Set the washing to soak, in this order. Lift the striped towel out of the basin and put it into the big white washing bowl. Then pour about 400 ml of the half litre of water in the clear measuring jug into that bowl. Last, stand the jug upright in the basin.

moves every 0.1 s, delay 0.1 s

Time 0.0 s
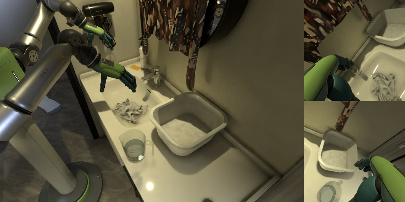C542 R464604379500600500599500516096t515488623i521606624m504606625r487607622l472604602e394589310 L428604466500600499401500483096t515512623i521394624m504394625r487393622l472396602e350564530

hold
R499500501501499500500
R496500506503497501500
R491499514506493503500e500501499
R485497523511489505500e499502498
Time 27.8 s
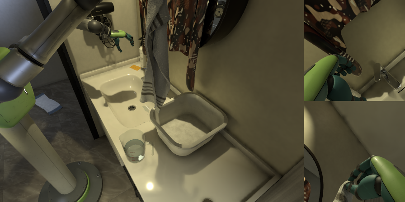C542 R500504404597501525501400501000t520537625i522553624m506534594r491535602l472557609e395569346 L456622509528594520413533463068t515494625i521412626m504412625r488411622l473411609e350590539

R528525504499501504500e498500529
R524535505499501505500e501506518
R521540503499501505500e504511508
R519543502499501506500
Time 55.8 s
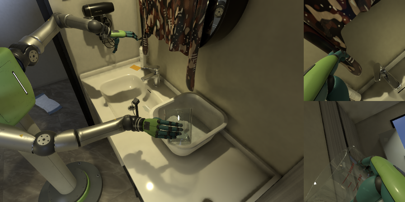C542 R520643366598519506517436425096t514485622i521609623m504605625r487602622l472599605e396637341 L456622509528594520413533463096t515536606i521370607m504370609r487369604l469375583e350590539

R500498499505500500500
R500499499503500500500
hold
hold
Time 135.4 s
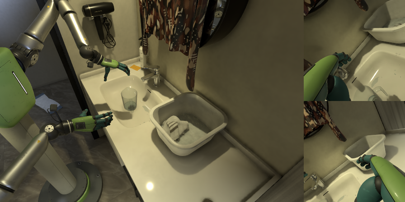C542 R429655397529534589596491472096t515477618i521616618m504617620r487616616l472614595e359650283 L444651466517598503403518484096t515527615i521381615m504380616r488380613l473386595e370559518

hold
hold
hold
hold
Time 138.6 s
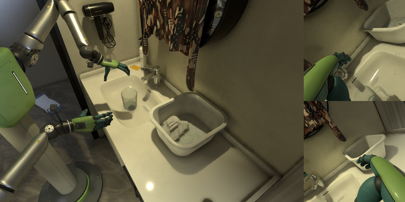C542 R429655397529534589596491472096t515477618i521616618m504617620r487616616l472614595e359650283 L444651466517598503403518484096t515527615i521381615m504380616r488380613l473386595e370559518

hold
hold
hold
hold
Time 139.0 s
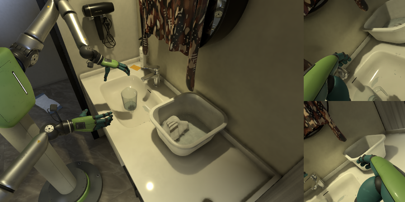C542 R429655397529534589596491472096t515477618i521616618m504617620r487616616l472614595e359650283 L444651466517598503403518484096t515527615i521381615m504380616r488380613l473386595e370559518

hold
hold
hold
hold
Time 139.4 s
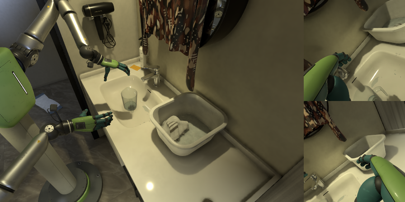C542 R429655397529534589596491472096t515477618i521616618m504617620r487616616l472614595e359650283 L444651466517598503403518484096t515527615i521381615m504380616r488380613l473386595e370559518

hold
hold
hold
hold
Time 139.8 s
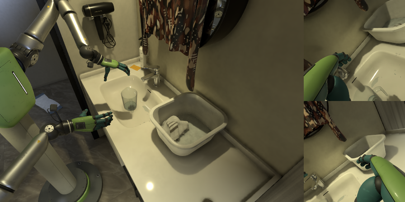C542 R429655397529534589596491472096t515477618i521616618m504617620r487616616l472614595e359650283 L444651466517598503403518484096t515527615i521381615m504380616r488380613l473386595e370559518

hold
hold
hold
hold
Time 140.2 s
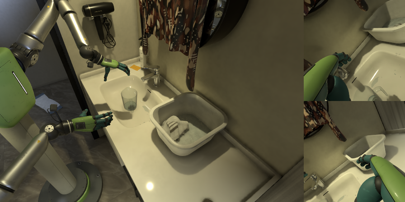C542 R429655397529534589596491472096t515477618i521616618m504617620r487616616l472614595e359650283 L444651466517598503403518484096t515527615i521381615m504380616r488380613l473386595e370559518

hold
hold
hold
hold
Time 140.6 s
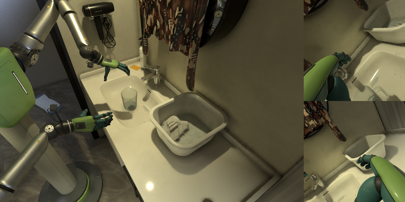C542 R429655397529534589596491472096t515477618i521616618m504617620r487616616l472614595e359650283 L444651466517598503403518484096t515527615i521381615m504380616r488380613l473386595e370559518

hold
hold
hold
hold
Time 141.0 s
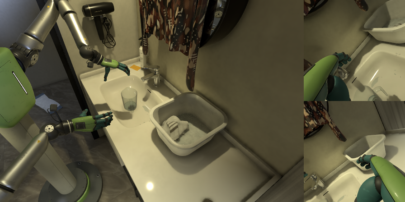C542 R429655397529534589596491472096t515477618i521616618m504617620r487616616l472614595e359650283 L444651466517598503403518484096t515527615i521381615m504380616r488380613l473386595e370559518

hold
hold
hold
hold
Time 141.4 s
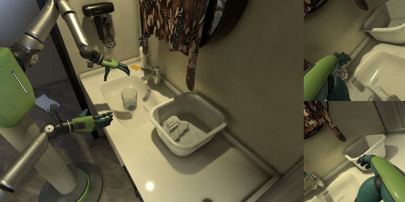C542 R429655397529534589596491472096t515477618i521616618m504617620r487616616l472614595e359650283 L444651466517598503403518484096t515527615i521381615m504380616r488380613l473386595e370559518

hold
hold
hold
hold
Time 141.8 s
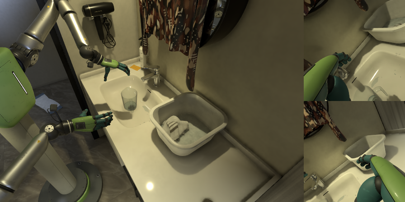C542 R429655397529534589596491472096t515477618i521616618m504617620r487616616l472614595e359650283 L444651466517598503403518484096t515527615i521381615m504380616r488380613l473386595e370559518

hold
hold
hold
hold
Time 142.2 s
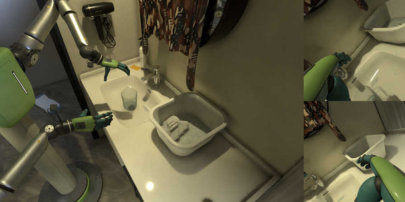C542 R429655397529534589596491472096t515477618i521616618m504617620r487616616l472614595e359650283 L444651466517598503403518484096t515527615i521381615m504380616r488380613l473386595e370559518

hold
hold
hold
hold
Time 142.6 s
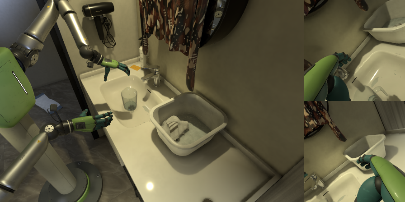C542 R429655397529534589596491472096t515477618i521616618m504617620r487616616l472614595e359650283 L444651466517598503403518484096t515527615i521381615m504380616r488380613l473386595e370559518

hold
hold
hold
hold
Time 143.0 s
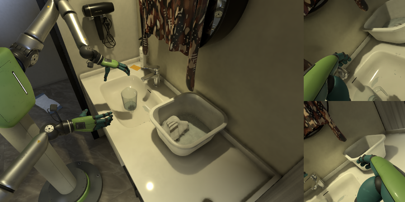C542 R429655397529534589596491472096t515477618i521616618m504617620r487616616l472614595e359650283 L444651466517598503403518484096t515527615i521381615m504380616r488380613l473386595e370559518

hold
hold
hold
hold
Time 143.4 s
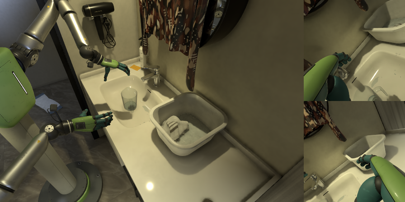C542 R429655397529534589596491472096t515477618i521616618m504617620r487616616l472614595e359650283 L444651466517598503403518484096t515527615i521381615m504380616r488380613l473386595e370559518

done
